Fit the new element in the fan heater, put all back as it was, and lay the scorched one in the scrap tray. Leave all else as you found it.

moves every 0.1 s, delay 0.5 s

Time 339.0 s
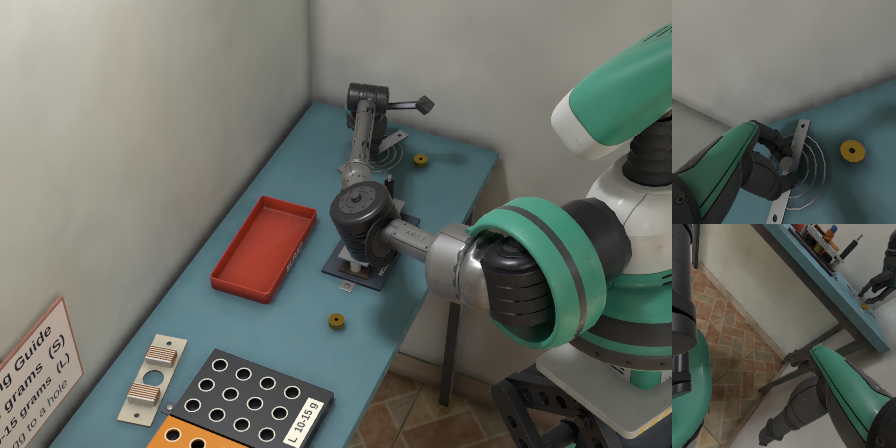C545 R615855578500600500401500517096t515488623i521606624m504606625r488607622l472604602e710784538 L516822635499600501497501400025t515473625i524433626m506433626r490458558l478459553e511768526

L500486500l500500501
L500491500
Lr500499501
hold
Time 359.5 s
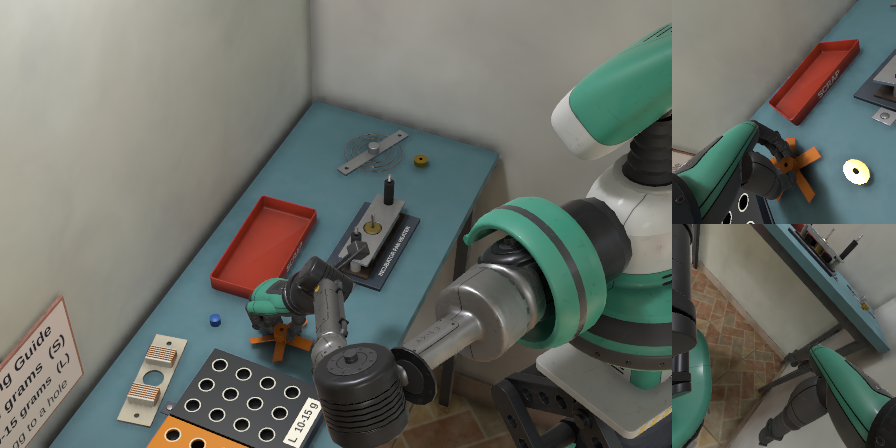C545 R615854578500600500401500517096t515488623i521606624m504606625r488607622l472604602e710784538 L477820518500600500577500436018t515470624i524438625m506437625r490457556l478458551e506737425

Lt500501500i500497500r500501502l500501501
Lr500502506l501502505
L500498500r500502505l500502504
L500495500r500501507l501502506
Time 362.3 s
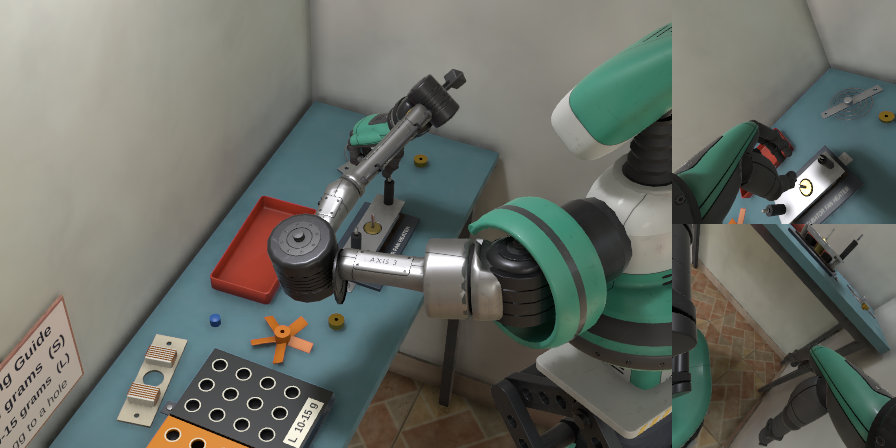C545 R615854578500600500401500517096t515488623i521606624m504606625r488607622l472604602e710784538 L517787581500600500582500442020t515471624i524435625m506436625r490460566l479461560e490756498

L500512500t500496501i500504501m500505500
L500508500m500505500
L501504500t500496500i500505500m500505500
Lt500500499i500507500m500505500
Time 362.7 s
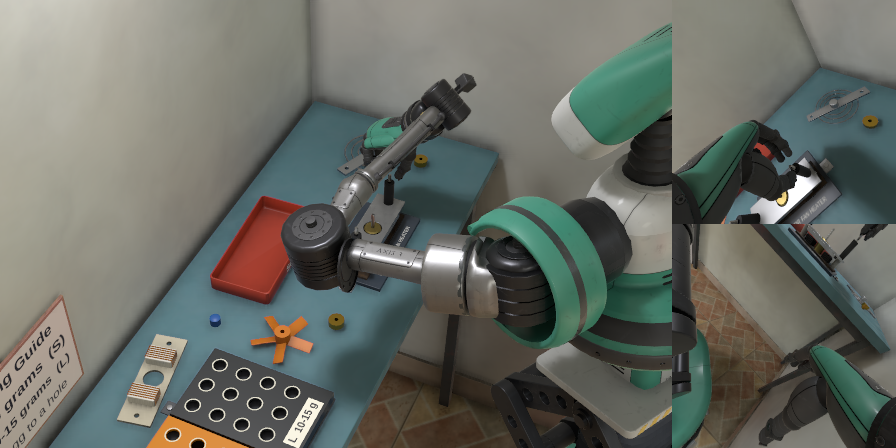C545 R615855578500600500401500517096t515488623i521606624m504606625r488607622l472604602e710784538 L522798588500600500582500443020t515471624i524435625m506436625r490460566l479461560e493760505

L500500500i500507500m500503500
Li500507500m500500499
Lt500496499i500502499m500502499
Lt501490498i499503498m500504498r500500498l500499498
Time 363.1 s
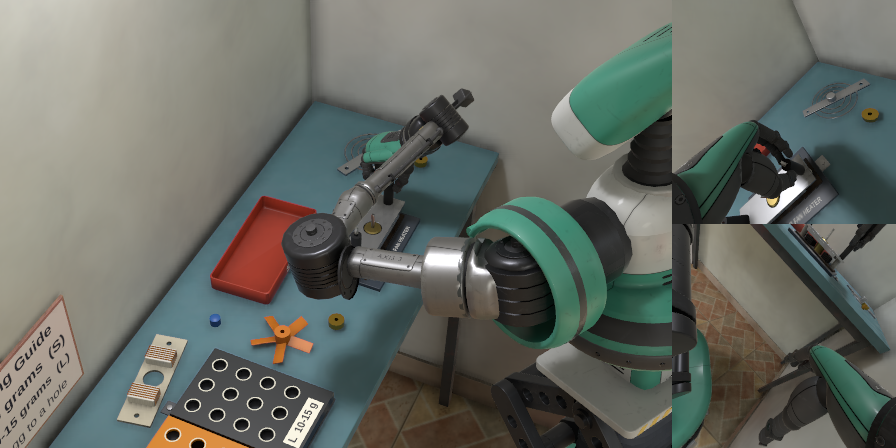C545 R615854578500600500401500517096t515488623i521606624m504606625r488607622l472604602e710784538 L521804588500600500582500443015t515469625i524438626m506440625r490460566l479461560e493763504

Lt501487497i499503498m500506498r500500497l500500497
Li499504498l501500497
Li499505498r500500497l501500497
L500495500i498506498r500500497
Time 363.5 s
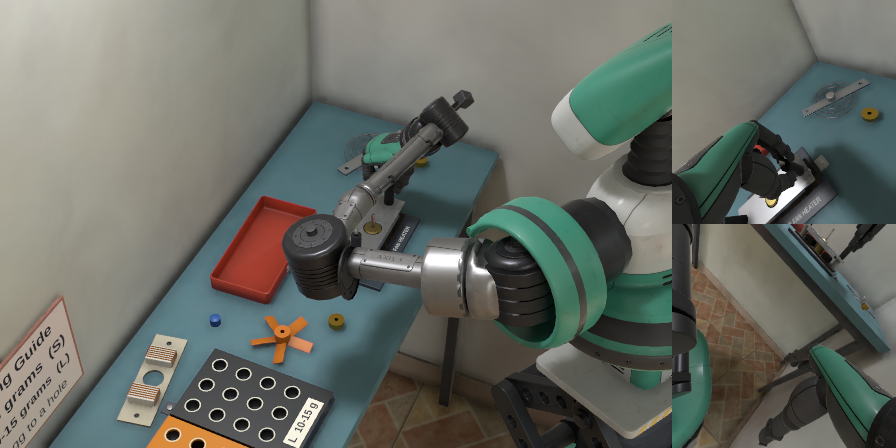C545 R615855578500600500401500517096t515488623i521606624m504606625r488607622l472604602e710784538 L521804588500600500582500443011t515470624i524444627m506443626r490460566l479461560e493763504

L500488500l500500498
L500478500r500500497l500500498e498488502
L500470499t501489497l500500498
L500465499m499506498r500499497l500499498
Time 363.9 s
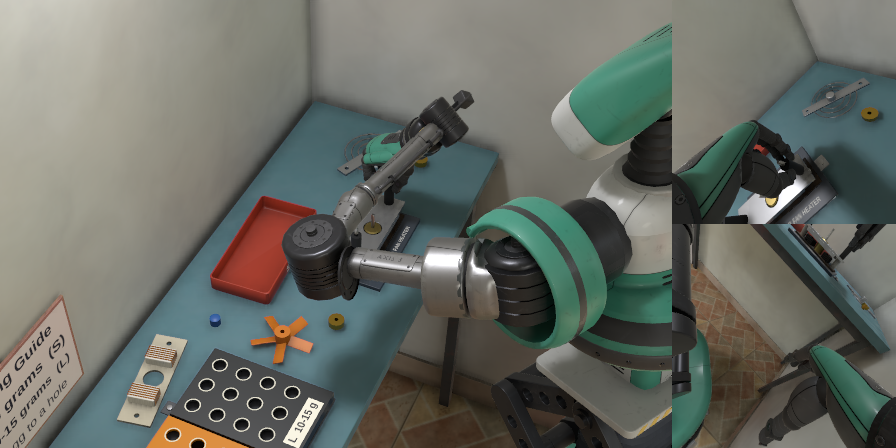C545 R615854578500600500401500517096t515488623i521606624m504606625r488607622l472604602e710784538 L521804588500600500582500443009t515467624i524443626m507443625r490460564l479461557e493763504

L500466500t501488497l500499498
L497476504m499506497r500499498
L494490508i499507497r500499498l500499499
L489507514t501488496m500506497l500499499
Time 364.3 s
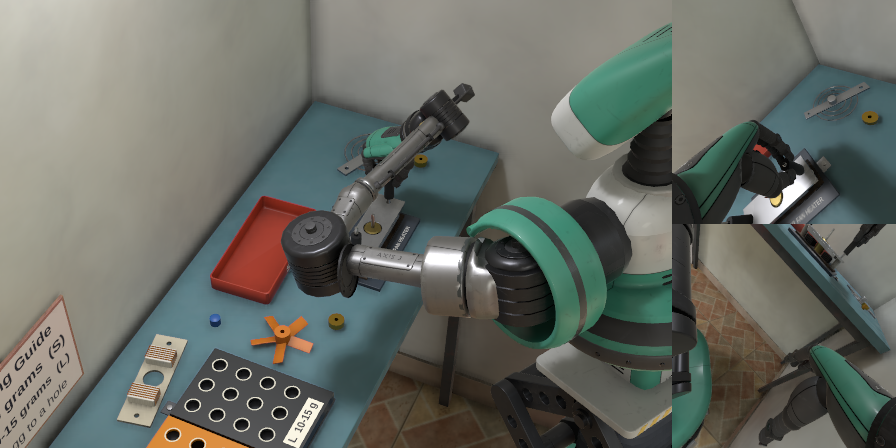C545 R615855578500600500401500517096t515488623i521606624m504606625r488607622l472604602e710784538 L521799588500600500582500443009t515468624i524443626m507443625r490460561l479461555e493761504

L484523519r499499499
L481534522t501486496r499499499l500499499e503509503
L480538523r499498499e504510505
L481539523e506512506
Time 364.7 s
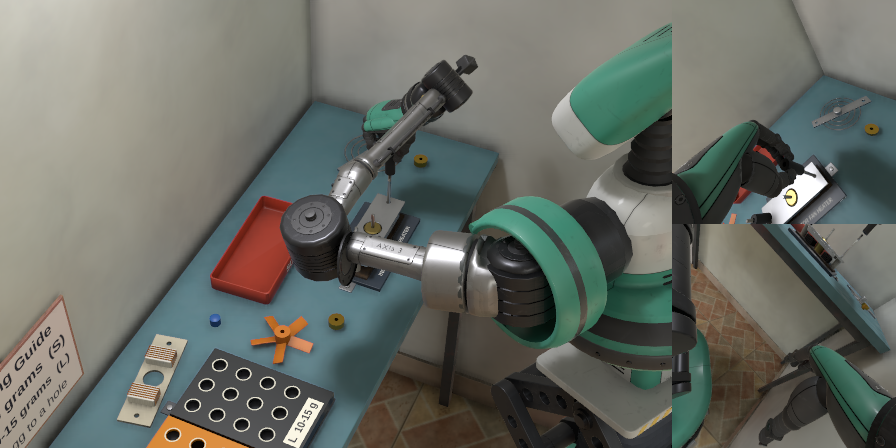C545 R615855578500600500401500517096t515488623i521606624m504606625r488607622l472604602e710784538 L521786589500600500582501443009t516467624i524443626m506444626r490459558l479460552e493756506

L484540521m499507497e507514506
L488533515e506511505
L492526509t500488496m500506497
L496517505t500495499i499503499m500502499
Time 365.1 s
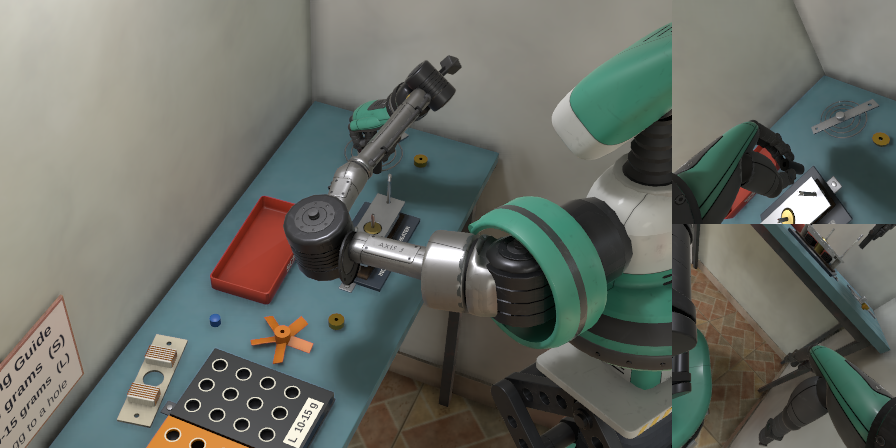C545 R615855578500600500401500517096t515488623i521606624m504606625r488607622l472604602e710784538 L515794596500600500582500443008t516467624i524444625m506444625r490458556l478459551e494758508

L499512502t500501500i500499500m501500500
L500506500t500501500m500499500
Lt500502500i500498500m500498500
Lt500502500i500498500m500497500
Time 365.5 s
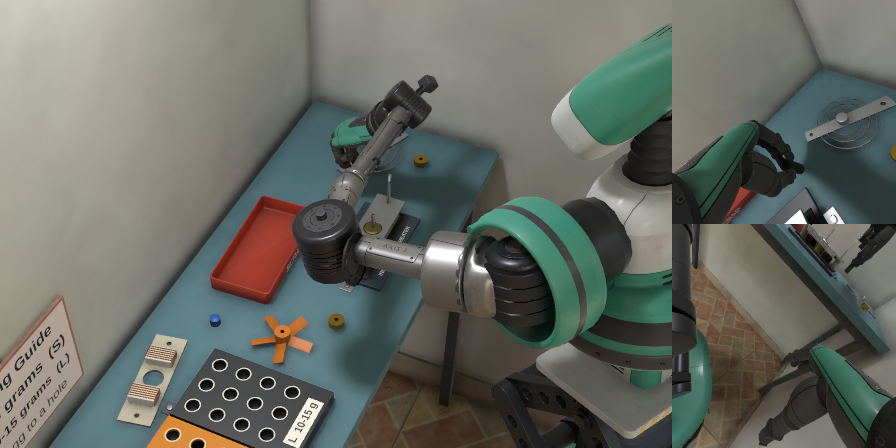C545 R615855578500600500401500517096t515488623i521606624m504606625r488607622l472604602e710784538 L508810605500600499582500443008t516467624i524443625m506444625r490457556l478458551e497763511

Lt500504500i500495500m500495500
hold
Lt500501500i500496500m500496500r500501502l500501501
Lt500499500r500502506l501502505
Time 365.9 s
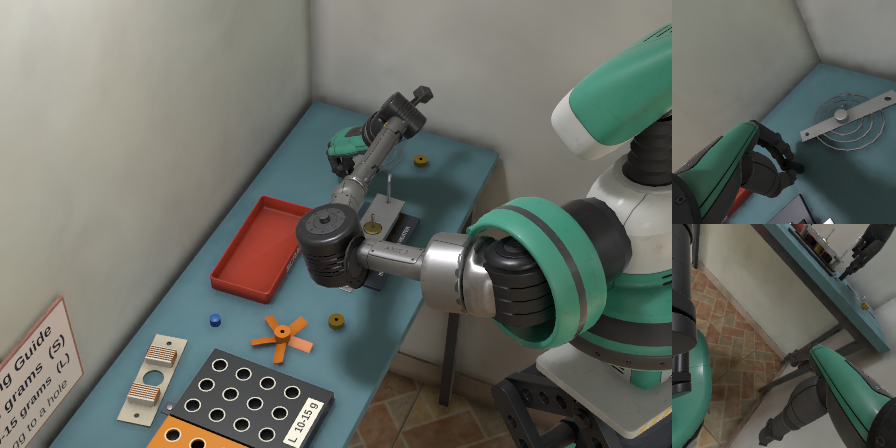C545 R615854578500600500401500517096t515488623i521606624m504606625r488607622l472604602e710784538 L507816606500600500582500443011t516469625i524442625m506443626r490457556l478458551e498765511

L500497500r500501504l500502504
L500493500r501502504l501502506
L500486500r500501505
L500479499t499499500r500501505l501501504
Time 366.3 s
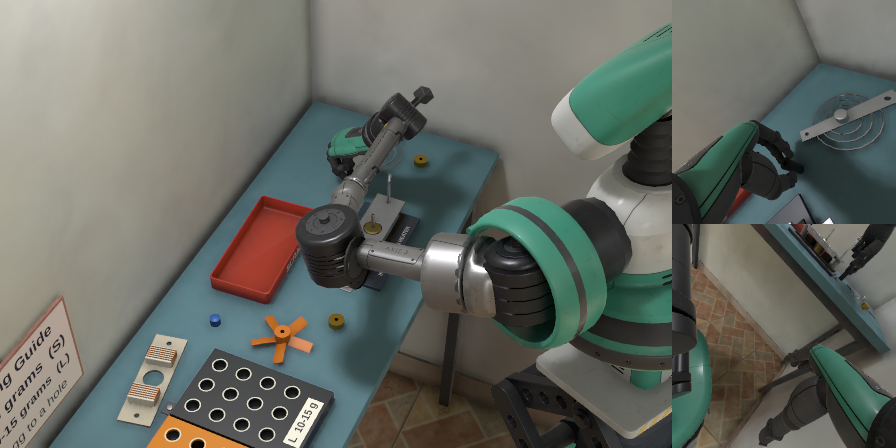C545 R615855578500600500401500517096t515488623i521606624m504606625r488607622l472604602e710784538 L507816606500600500582500443019t516472625i524438625m506438625r490457556l478458551e498765511

L499475492r500499503
L500474482r500500502
L500474469e486489477
L500477459e483489468
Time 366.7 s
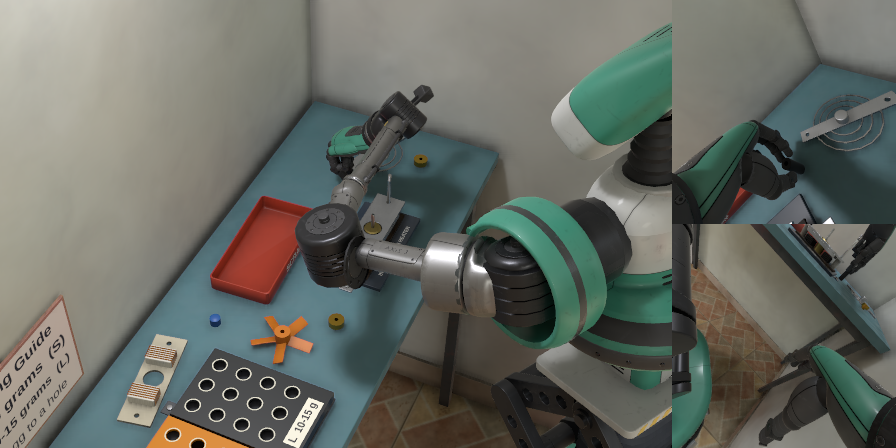C545 R615855578500600500401500517096t515488623i521606624m504606625r488607622l472604602e710784538 L507815606500600500582500443020t516471625i524436625m506436625r490459561l478460555e498765511

L500480453e484491463
L500483452
L500484452
L500487451
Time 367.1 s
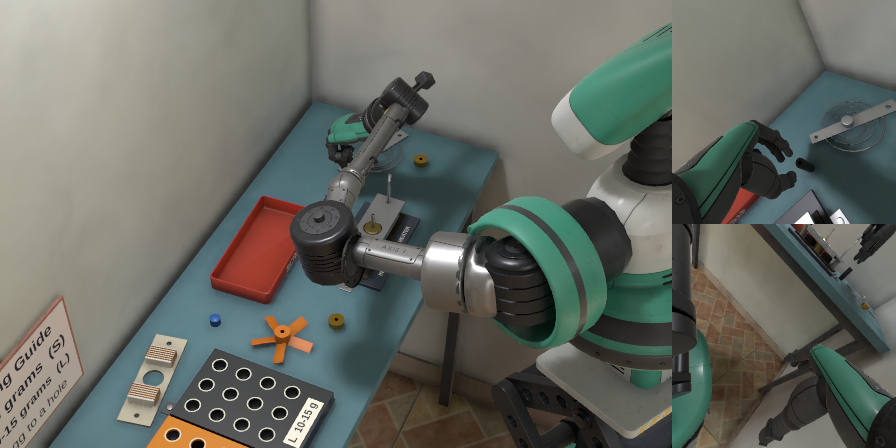C545 R615855578500600500401500517096t515488623i521606624m504606625r488607622l472604602e710784538 L507805603500600501582501443019t515471625i524436625m506436625r490459565l479461559e495762508

L500490450
L500492452
L500499461
L501509473
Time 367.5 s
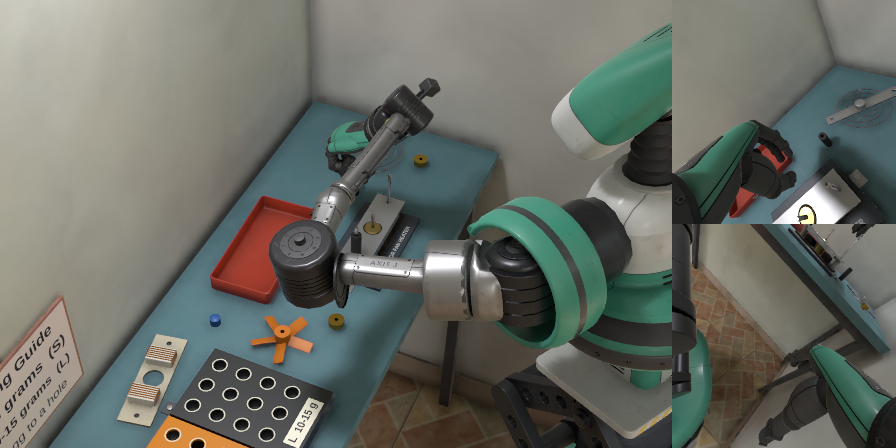C545 R615854578500600500401500517096t515488623i521606624m504606625r488607622l472604602e710784538 L507795584499600501582501443019t515471625i524436625m506436625r490460566l479461559e488758493

L500519486
L500526495
L500524500e501504498
L500518500t500498500i500502500m500502500e500502499
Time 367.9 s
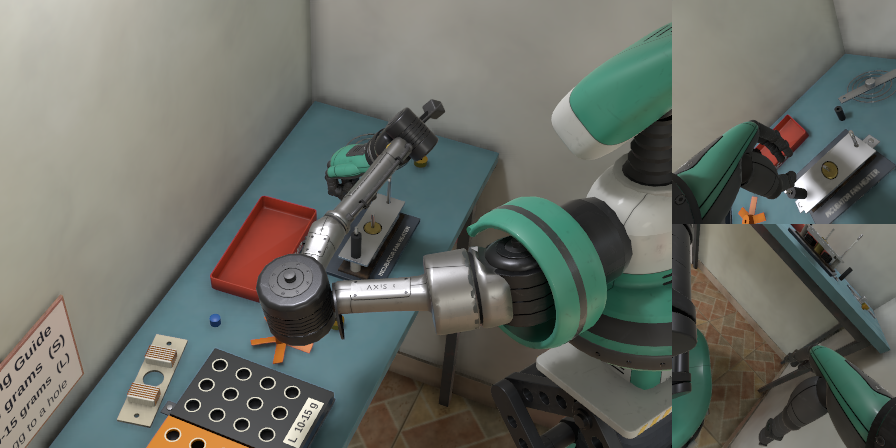C545 R615855578500600500401500517096t515488623i521606624m504606625r488607622l472604602e710784538 L507791563499600501582501443019t515471625i524436625m506436625r490460566l479461559e486755474

L500512500t500494500i500505500m500505500
L500509500i500505500m500505500
L500505500t500495500i499506500m500506500
Lt500500499i499506500m500506500
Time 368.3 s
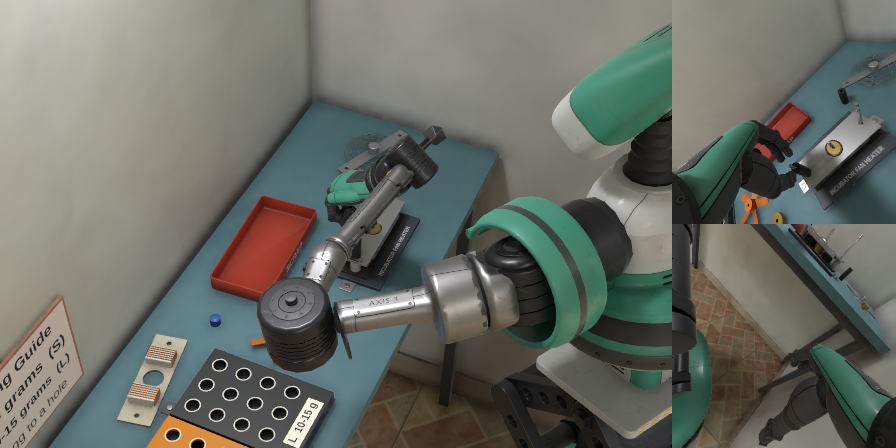C545 R615855578500600500401500517096t515488623i521606624m504606625r488607622l472604602e710784538 L507798555499600500582501443019t515471625i524436625m506436625r490460566l479461559e487755465

Lt500496499i499502499m500501499
Lt501490497i499503498m500502498r500500499l500499499
Lt502483495i499504498m500504497r500500497l501500497
L500500500t502483495i499506498m500506497
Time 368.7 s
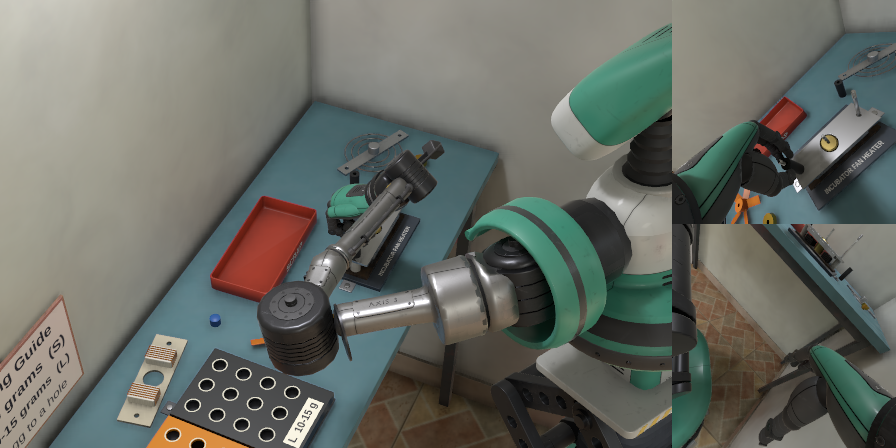C545 R615855578500600500401500517096t515488623i521606624m504606625r488607622l472604602e710784538 L507804555500600500582500443013t515468625i524439626m506439626r490460566l479461559e487757465

Lr500500497l501499497
Lt501486495i499508497r500500497l501499497
hold
Lr500500497l500500498
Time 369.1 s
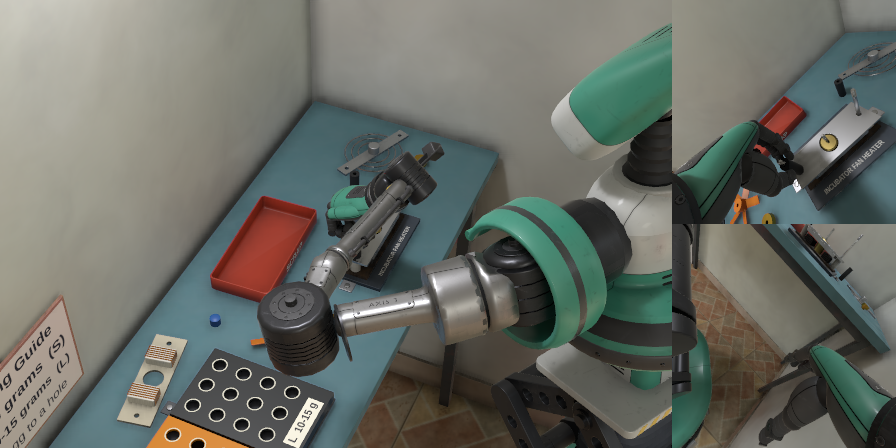C545 R615855578500600500401500517096t515488623i521606624m504606625r488607622l472604602e710784538 L507804555500600500582501443010t515467625i524442625m506442625r490460566l479461559e487757465

L500498500
L500492500i498506498r500499497l500500498
L500484500
L500474500
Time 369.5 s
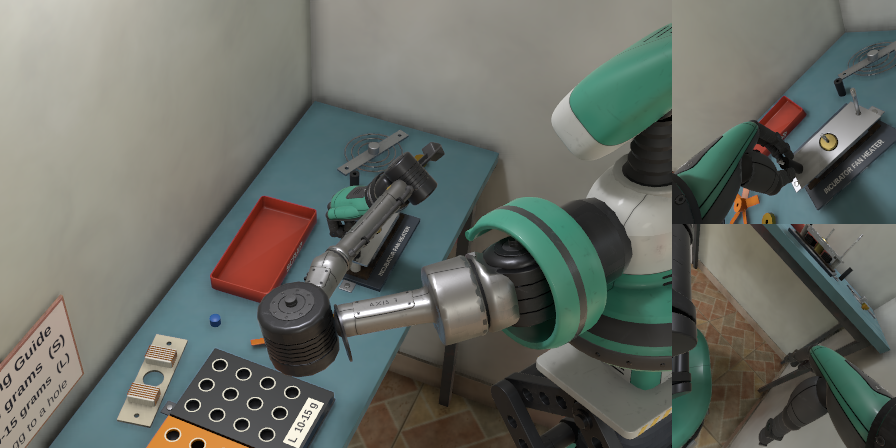C545 R615854578500600500401500517096t515488623i521606624m504606625r488607622l472604602e710784538 L507804555500600500582501443008t515465624i524441625m507442625r490460562l479460555e487757465

L500466500r500499498l500499499
L500464500
L499469503
L496480509r499499499l500499499
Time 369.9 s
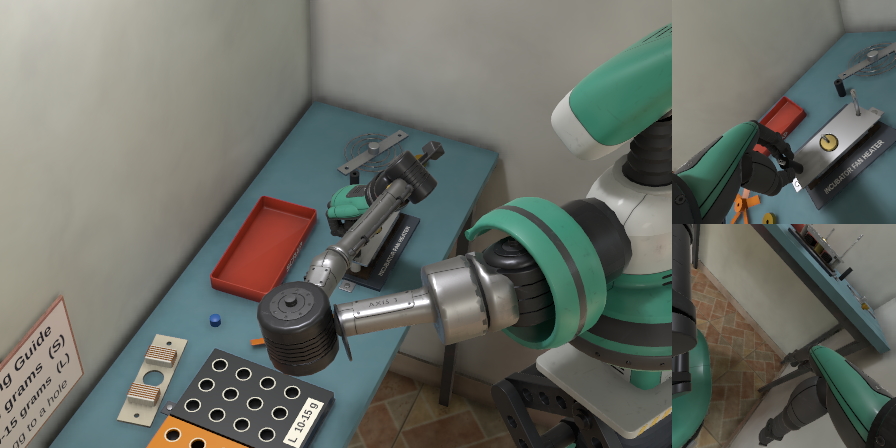C545 R615855578500600500401500517096t515488623i521606624m504606625r488607622l472604602e710784538 L507804555500600500582500443008t515465624i525442625m507442625r490460560l479460554e487756465

L493494519
L489508531e499504524
L487519539e501507529
L486525542e502510530
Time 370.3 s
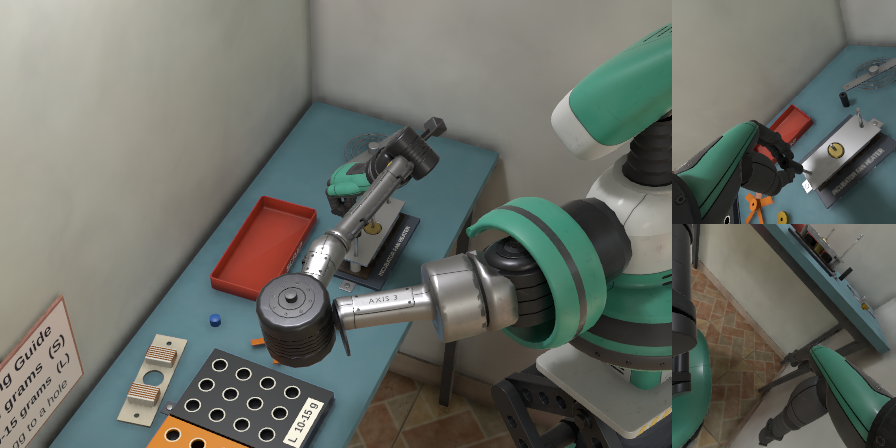C545 R615854578500600500401500517096t515488623i521606624m504606625r488607622l472604602e710784538 L507790555499600500582501443008t515465624i524442625m507442625r490459557l479459552e486753466

L485528543
L485530542
L486531541
L487533539
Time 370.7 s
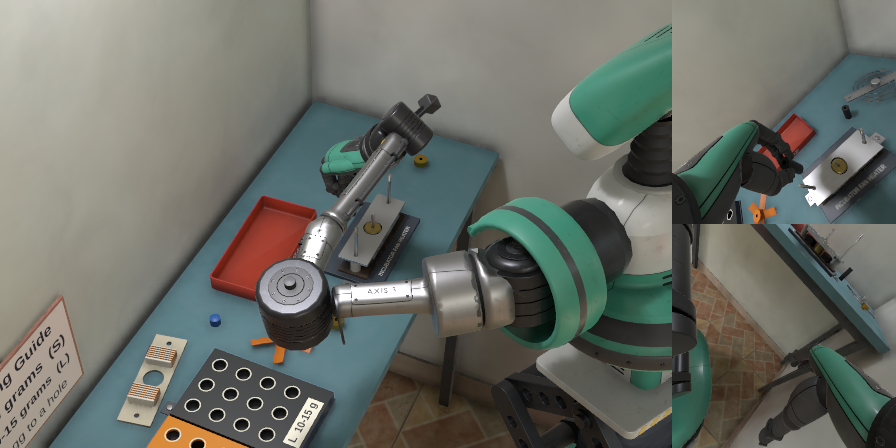C545 R615854578500600500401500517096t515488623i521606624m504606625r488607622l472604602e710784538 L504787563500600500582500443008t515465624i524442625m507442625r490458556l478458551e486753474

L488532534
L491528526
L494522516t501492498i499504499m499504499r500499500e506505512
L497515508t500499500i500501500m500501500r500499500
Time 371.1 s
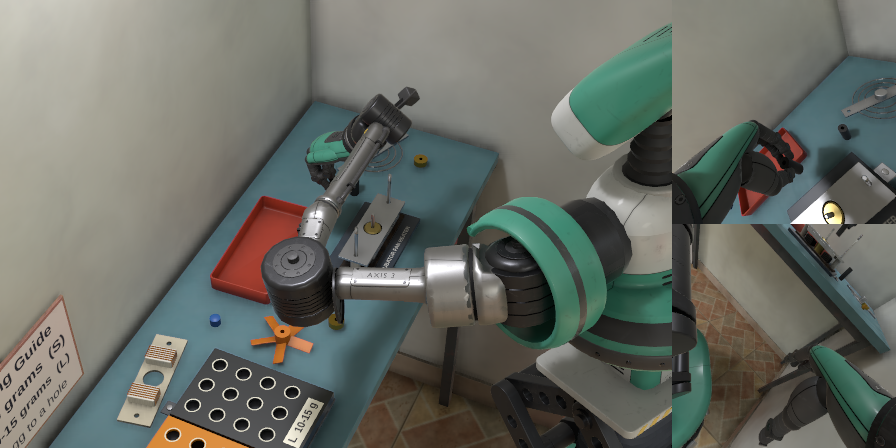C545 R615854578500600500401500517096t515488623i521606624m504606625r488607622l472604602e710784538 L497798582500600499582500443008t515465624i524442625m507442625r490458556l478458551e487758488

L499509503t500501500i500499500m500499500r500501500
L500505500t500501500i500499500m501498500r500501500
Lt500502500i500498500m500498500
Lt500502500i500497500m500497500
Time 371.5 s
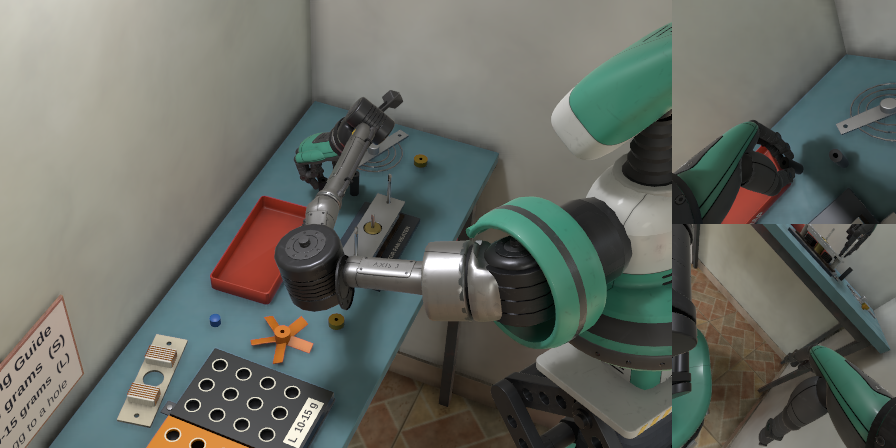C545 R615855578500600500401500517096t515488623i521606624m504606625r488607622l472604602e710784538 L492811596500600499582500443008t515465624i524442625m507442625r490458556l478458551e492763499

Lt500504499i500496499m500496499
Lt500502500i500497500r500500501l500501501
Lm500498500r500502503
L500498500r500501506l500501504
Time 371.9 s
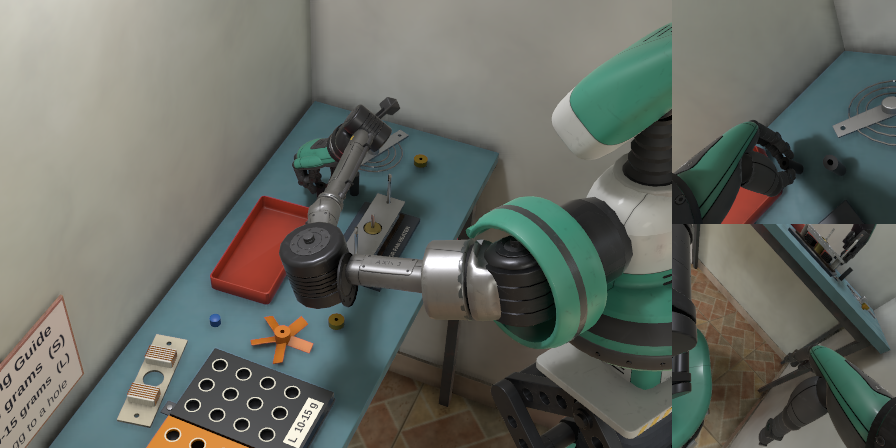C545 R615855578500600500401500517096t515488623i521606624m504606625r488607622l472604602e710784538 L492816598500600500582500443012t515467625i524440626m507440625r490458556l478458551e493764501

L500495500i499500500r500501504
L500489500t500504500i499496500m500496500r500500503l501501506
L500482500t500510500i500490500m500491500r500500502
L501477498t500515500i500485500m500485500r500500502l501501504
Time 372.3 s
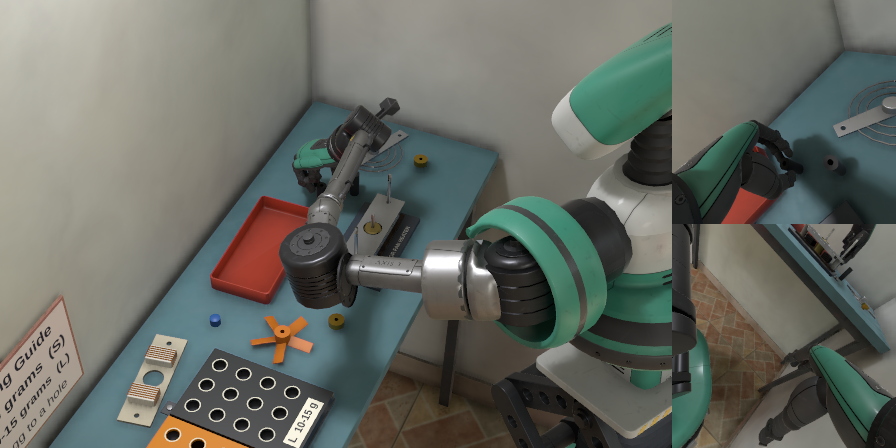C545 R615855578500600500401500517096t515488623i521606624m504606625r488607622l472604602e710784538 L492816598500600500582500443018t515470624i524437625m507436625r490459556l478459551e492764500

L504476495500499500500t501518500i500483500m500483500r500500502
L507476491500498500500i500487500m500487500r500500502
L511478487500498500500r500500502l500500501
L513481484500498500500r500500502
